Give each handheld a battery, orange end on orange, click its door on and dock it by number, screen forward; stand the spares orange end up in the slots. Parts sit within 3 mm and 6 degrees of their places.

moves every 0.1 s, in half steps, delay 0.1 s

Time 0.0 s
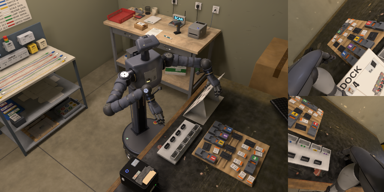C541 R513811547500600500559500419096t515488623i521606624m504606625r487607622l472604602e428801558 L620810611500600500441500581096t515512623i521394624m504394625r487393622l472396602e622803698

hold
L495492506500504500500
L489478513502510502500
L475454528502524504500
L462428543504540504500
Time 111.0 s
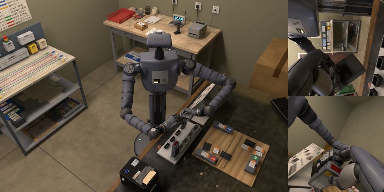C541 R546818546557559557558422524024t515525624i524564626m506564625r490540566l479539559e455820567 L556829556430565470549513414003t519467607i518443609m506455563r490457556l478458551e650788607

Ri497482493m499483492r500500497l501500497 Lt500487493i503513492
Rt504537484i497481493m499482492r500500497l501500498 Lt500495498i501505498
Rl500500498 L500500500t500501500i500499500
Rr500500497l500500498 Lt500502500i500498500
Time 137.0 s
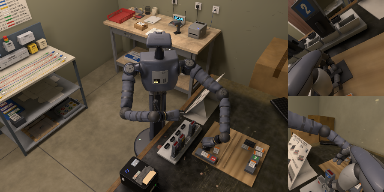C541 R547802545542571557589455491046t515516625i524578626m506578626r490540566l479539560e455817564 L605876530503600505590500455003t518467607i519442608m507457568r490460561l479460555e631792582

R437480484491474427500e496528522 Lt500488494m500500497r500499497l500500498e502492498
R445484487490480431500e506524521
R455488488491486441500
R469494491494490457500 Li502512493m500499498r499499499l500499499
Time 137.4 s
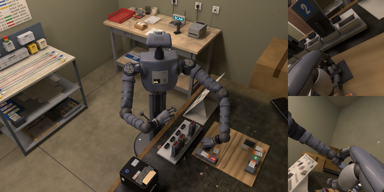C541 R535797542562548562555417509046t515516625i524578626m506578626r490540566l479539560e454822569 L605876530503600505590500455003t518467607i519442608m507457565r490459558l479460553e631792581

R482498496494494473500
R492500499497498488500
Lm500499499r500499499l500499499
hold
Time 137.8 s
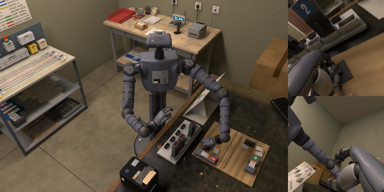C541 R532796541568539562540409514046t515516625i524578626m506578626r490540566l479539560e457824571 L605876530503600505590500455003t518467607i518442608m507456563r490459557l478459552e631791581

hold
hold
hold
R502502500
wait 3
L500492500t500491495i502510494r500499499
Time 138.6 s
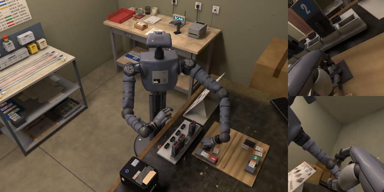C541 R532796541567540562540410514046t515516625i524578626m506578626r490540566l479539560e458825571 L605876530503600505590500455003t518467607i518442608m507455563r490458556l478458551e631791581

L500482500498498500500t500492496i502509495
L499468494498492500500t500494497i501508496
L495460486500482500500t500495497i501507496
L491456471502468500500i501506496
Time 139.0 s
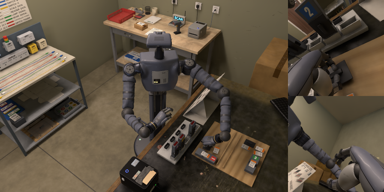C541 R532796541567539562540410514046t515516625i524578626m506578626r490540566l479539560e458825571 L605873530503600504591499458003t518467607i519442608m507455563r490457555l478458551e633790583

L487458461500458500500t500496498e510478503
L484464452500448502500i501506497e510480503
L485474448500442502500e508486505
L485480448500440502500t500497498i501505497
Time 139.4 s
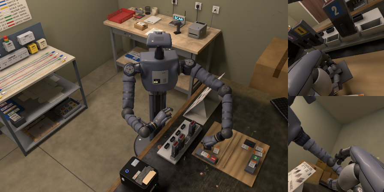C541 R532796541567540562540410514046t515516625i524578626m506578626r490540566l479539560e457825571 L602864522501600505599500486004t518467607i518442608m507455563r490457555l478458551e635785583

L485480446498440500500r500500501
L485482446498440500500m500500501
L483484446498440500500
L483488448498440502500l500500501e502484496
